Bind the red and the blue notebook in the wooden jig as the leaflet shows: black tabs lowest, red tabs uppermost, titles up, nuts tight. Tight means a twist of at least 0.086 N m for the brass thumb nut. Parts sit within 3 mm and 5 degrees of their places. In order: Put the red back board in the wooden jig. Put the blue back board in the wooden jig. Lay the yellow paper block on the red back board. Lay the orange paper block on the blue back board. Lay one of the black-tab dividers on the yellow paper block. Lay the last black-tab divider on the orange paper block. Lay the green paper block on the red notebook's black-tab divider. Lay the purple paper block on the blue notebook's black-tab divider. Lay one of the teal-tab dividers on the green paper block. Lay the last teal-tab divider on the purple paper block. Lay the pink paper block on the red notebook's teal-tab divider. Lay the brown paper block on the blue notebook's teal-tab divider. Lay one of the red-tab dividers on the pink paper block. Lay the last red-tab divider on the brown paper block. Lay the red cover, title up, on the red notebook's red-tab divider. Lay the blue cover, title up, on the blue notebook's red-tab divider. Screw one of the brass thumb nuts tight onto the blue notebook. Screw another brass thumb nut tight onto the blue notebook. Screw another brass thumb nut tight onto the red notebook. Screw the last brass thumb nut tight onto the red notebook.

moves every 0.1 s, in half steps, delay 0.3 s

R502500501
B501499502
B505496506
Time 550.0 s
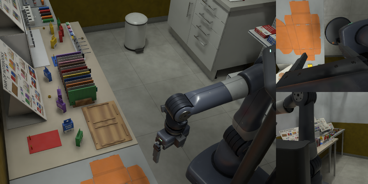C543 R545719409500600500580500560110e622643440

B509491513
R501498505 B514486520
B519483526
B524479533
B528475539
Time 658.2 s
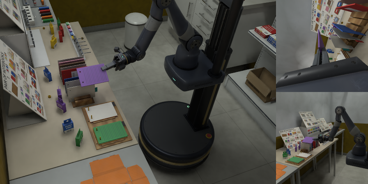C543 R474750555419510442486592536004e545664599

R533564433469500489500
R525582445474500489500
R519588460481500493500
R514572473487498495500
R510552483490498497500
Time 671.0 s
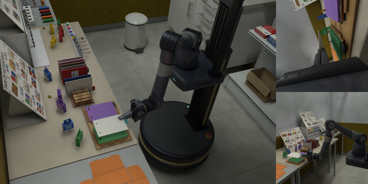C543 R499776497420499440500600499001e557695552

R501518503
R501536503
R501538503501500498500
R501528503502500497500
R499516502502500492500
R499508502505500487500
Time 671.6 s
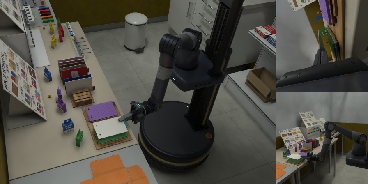C543 R499782497420500440500600499001e556699550

R501498503506500485500
R501496503506500485500
R499496502503500490500
hold
R501498503
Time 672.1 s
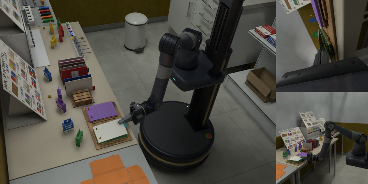C543 R498785497420512440511599504001e556696551

hold
hold
R501498503500500500513
hold
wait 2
R503498502
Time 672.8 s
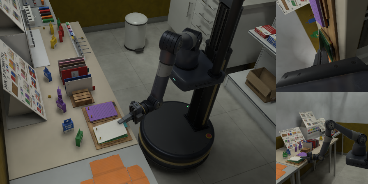C543 R498785497421513441513599505010e556695552

R518498508
R535498516
R544496519
R544494519
R538482518507498504500
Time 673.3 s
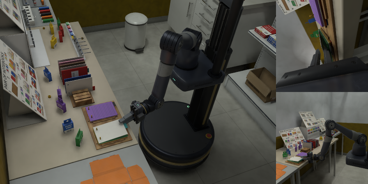C543 R501785498421513441513599505014e557695552

R529470517517498507500
R509464528525498513500
R489466542532498517500
R468478562534498518500
R453490579535498516500
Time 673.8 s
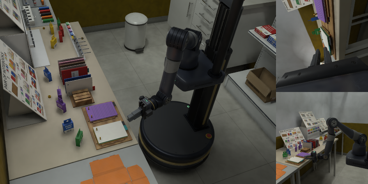C543 R511780503421515441509599513014e563690552

R446496587533498515500
R445498588534498518500
R444498587534498518500
R445496586533498515500
R444496590535498516500
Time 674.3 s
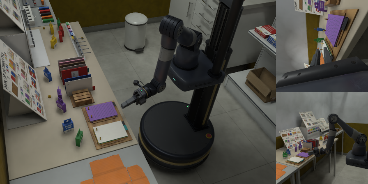C543 R498777524419521445491588547014e552680565

R445496588534498518500
R445498588532498517500
R445496588533498515500
R446496587535498516500
R445496586534498518500
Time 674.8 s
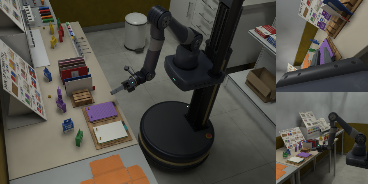C543 R483776547416524451478566571014e539678582

R444496587534498518500
R445496588533498515500
R446496587533498515500
R446496587534498518500
R447496585532498517500
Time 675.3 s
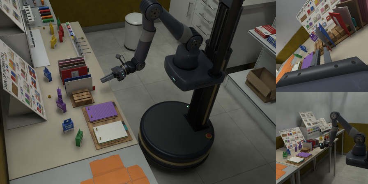C543 R469775568414526457468539586014e532677597

R450496580530498516500
R462496561525498513500
R475498543517500507500
R487498522510500503500
hold
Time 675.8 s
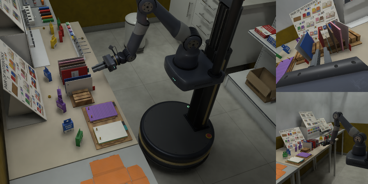C543 R453775592411525463463505593014e526678616

hold
R502498501
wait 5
R503500499
hold
hold
hold
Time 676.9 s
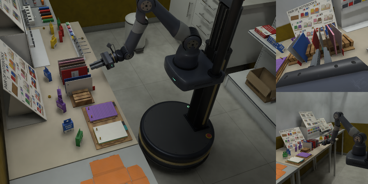C543 R451775595410525464463500593014e526678618

R489498496
R475498492
R465500489
R466500487
R468498488
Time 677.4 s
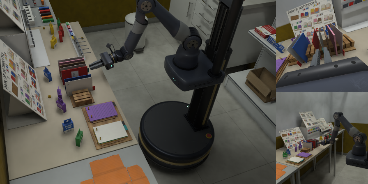C543 R450775594410525464462500593014e525678618

R476498490
R488498497
R496498500
hold
R502498501500500500486
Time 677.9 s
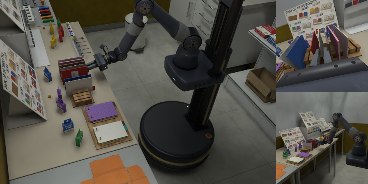C543 R441775591410525464462500593014e524681616

hold
hold
hold
hold
hold
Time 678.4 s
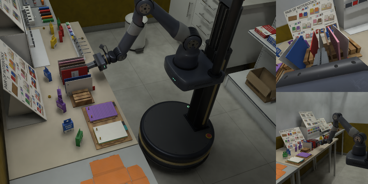C543 R441775591410525464462500593002e524681616

R516484505
R529470510
R536458514
R534454513
R528440512
R521424508
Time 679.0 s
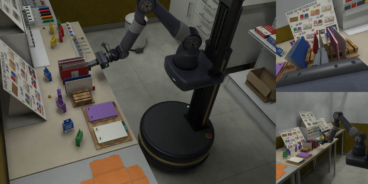C543 R446770593410525464463500593001e528675617

R515406506
R515402502498500499500
R521426484489500496500
R526460464476500490500
R526486453468500488500
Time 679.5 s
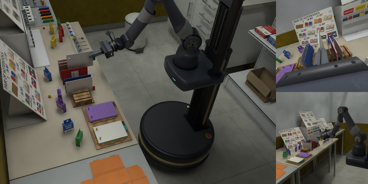C543 R451748594410525464463501593001e545660619

R529500452466500487500
R530506450466500487500
R529504447465500489500
R530506450466500487500
R531506448464500486500
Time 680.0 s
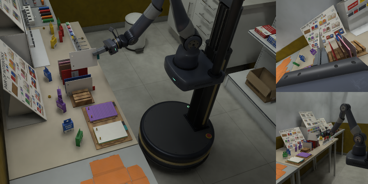C543 R459744582413524457465530588001e551656615

R530504450466500487500
R528506449466500487500
R528504449466500487500
R531506448464498486500
R529506452465498489500
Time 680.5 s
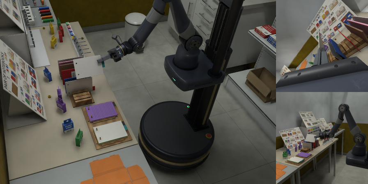C543 R466746568416520450471561574001e550657609

R529510452466500487500
R528516449466500487500
R528524449466500487500
R525538450466500487500
R525550450466500487500
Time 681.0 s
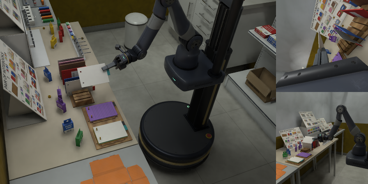C543 R474748554418513444480585550001e548661600

R523564449463500488500
R523572449463498488500
R522572450468498488500
R522566455469500489500
R519554465476500490500
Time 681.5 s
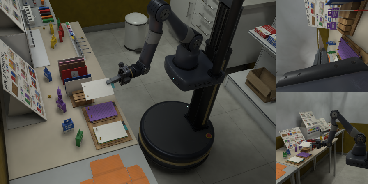C543 R481764540420505441492598519001e539677583

R512536477483500493500
R506518490
hold
hold
hold
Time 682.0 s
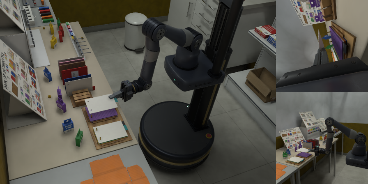C543 R484776531420500440500600500001e536691571

hold
R501498503498500499500
hold
hold
R501498503
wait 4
R501518503
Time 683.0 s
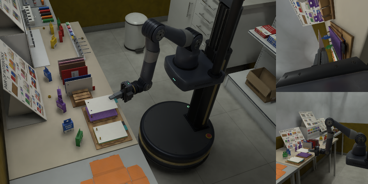C543 R484776532420500440500600500001e536692571

R499536502
R499538502
R501528503501500498500
R501518503502500492500
R499508502505500487500
R499498502506500485500
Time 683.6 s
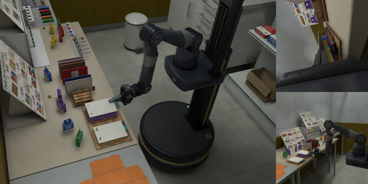C543 R484784532420501440501600500001e533699569

R499496502505500484500
hold
R502500501502500497500
hold
hold
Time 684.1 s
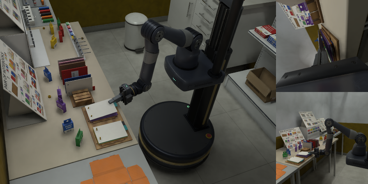C543 R484785532421512440512599504001e535694571

hold
R501498503500500500513
hold
hold
hold
R509498505
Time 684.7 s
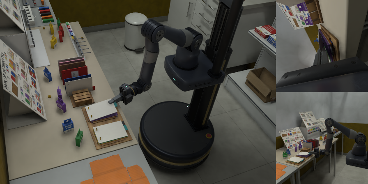C543 R484785531421513440513599505004e535693571

R526498511
R541498517
R546498520
R543490518503500502500
R536476517510498506500
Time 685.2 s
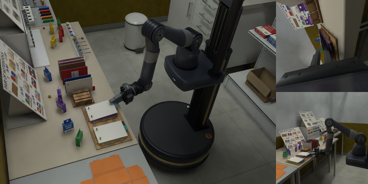C543 R487785533421513441513599505014e537692570

R521466519520498509500
R504464528529498515500
R486472540532498517500
R467486555535498516500
R455494564535498516500
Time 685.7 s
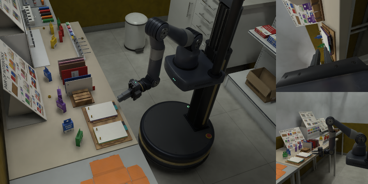C543 R496780537421515441509599513014e540687570

R454496566535496516500
R454498566534496518500
R453498568534498518500
R453498568535498516500
R454496566535498516500
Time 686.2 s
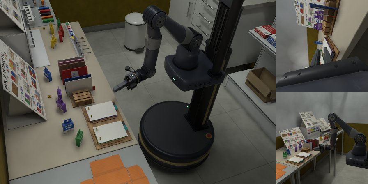C543 R486777553419521445491588547014e534680588

R453496568534498518500
R453496568534498518500
R454496566533498515500
R454496566535498516500
R454498566535498516500
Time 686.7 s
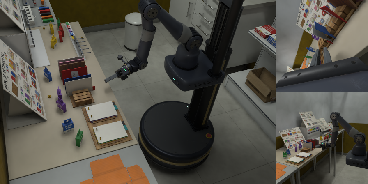C543 R474776569417524450478569569014e529678601

R456498567533498515500
R453496568534498518500
R455496564534498518500
R455496564535498516500
R458496563533498515500
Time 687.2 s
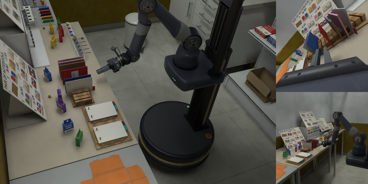C543 R460776589414526457468536587014e526677617

R463496555527498514500
R472496539519500511500
R483498525512500507500
R494498510
hold
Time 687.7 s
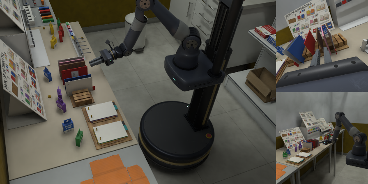C543 R448775605411525463462504593014e525679626

hold
hold
hold
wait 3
R503500499
hold
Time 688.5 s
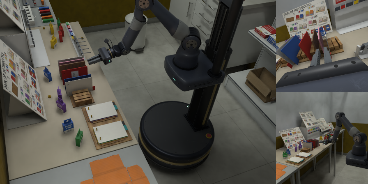C543 R447775607410525463462500593014e524680627

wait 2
R489498496
R476498490
R466498487
R466498487
R469498489
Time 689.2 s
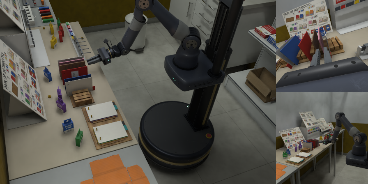C543 R444775605410525463462500593014e524680626

R475498492
R487498495502500501500
R497498498
hold
R502498501500500500486
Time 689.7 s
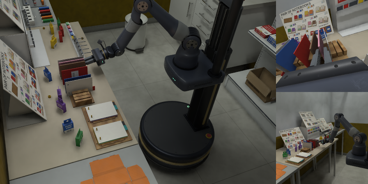C543 R437775602410525463462500593014e522682624

hold
hold
hold
hold
hold
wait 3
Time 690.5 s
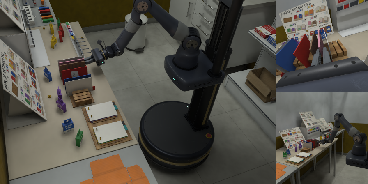C543 R437775602410525464462500593005e522682624

hold
R515482506
R528466512
R536456514
R534454513
R529438510
R521420508
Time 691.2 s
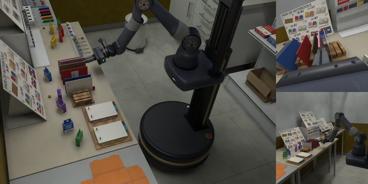C543 R440770604410525464462500593004e527676625

R515402506500500500500
R514400499498500499500
R525430473487500495500
R534464446473500491500
R537490429465500489500
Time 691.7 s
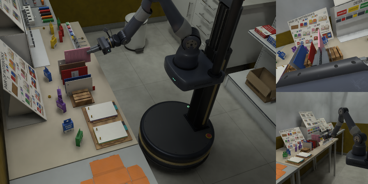C543 R446750606410525464462500593004e544661626

R540502424464500486500
R540506424466500487500
R540506424466500487500
R538506427466500487500
R538506427464498486500
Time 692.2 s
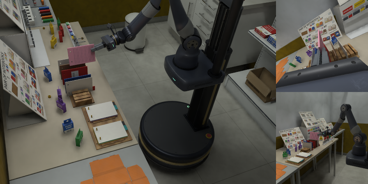C543 R456744590413524458464528589004e550657618

R540506424463498488500
R542506425464500486500
R539504426464500486500
R539504426466500487500
R539508426466500487500
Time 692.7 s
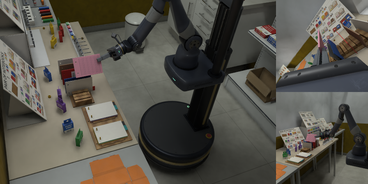C543 R466746570416520450470560575004e550658608

R542512421465498489500
R540522417467498490500
R541532411468500488500
R540542410469500489500
R538546413473498491500
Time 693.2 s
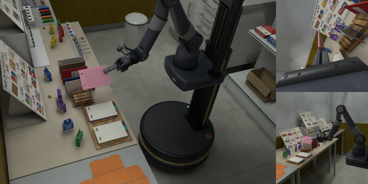C543 R476748551418515445479582553004e551660598

R538548413474498489500
R537546415474500489500
R538546416474500489500
R538546416475500492500
R535546416475500492500
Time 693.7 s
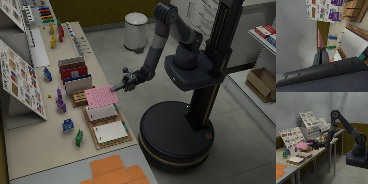C543 R487760526419508441488595529004e549673576

R534544423477500491500
R528532440482500492500
R520522458487498495500
R510510478492498498500
hold
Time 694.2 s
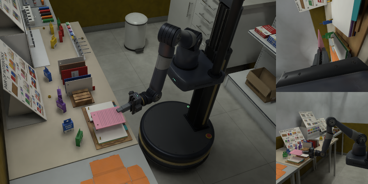C543 R496773503419501441497600506004e555690556

hold
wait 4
R500498504
hold
hold
hold
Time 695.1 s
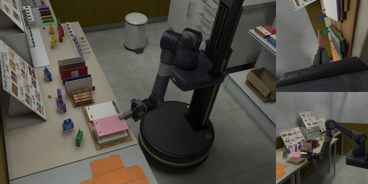C543 R499776497420500440500600499004e557694552

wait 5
R500516500
R500534500
R500536500
R501526503501500498500
R501516503502500492500
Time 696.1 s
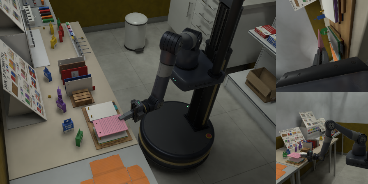C543 R499779497420500440500600499004e557696551

R501510503505500487500
R499502502506500485500
R499496502505500487500
hold
hold
